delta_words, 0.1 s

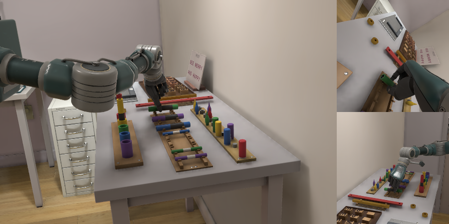R -56 339 1154, 25 97 4, -18 0 98, 5, tips 15 32 124, 16 59 126, 7 44 71, -10 40 62, -21 40 56. Base. Camera 1177, -2 30 95, 100 7 0

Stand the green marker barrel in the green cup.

R left 3 up 19 near 6 tipaway 1 cw 2 tipleft 5 close 5t500510497i501490497m500500497r500500497l500500498 B500500500
